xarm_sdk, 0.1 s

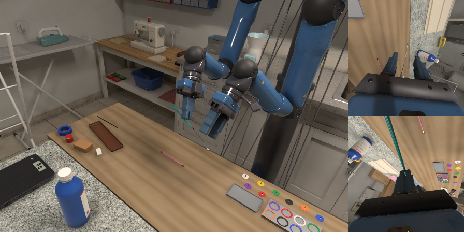R 497 218 1078, 27 59 -76, -88 -18 -45, 4. L 457 333 1084, 57 32 -76, 71 28 65, 43. Camera 718 875 1517, -22 -81 -54, -97 24 4
right.set_servo_cartesian([496.8, 217.6, 1077.6, -149.4, 28.2, -63.0])
right.set_gripper_position(37)
left.set_servo_cartesian([456.9, 333.4, 1084.3, 139.4, -4.2, 114.9])
left.set_gripper_position(392)

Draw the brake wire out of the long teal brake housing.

right.set_servo_cartesian([496.9, 217.7, 1077.6, -149.4, 28.2, -63.0])
right.set_gripper_position(2)
left.set_servo_cartesian([471.0, 340.2, 1066.9, 139.4, -4.2, 114.9])
left.set_gripper_position(266)
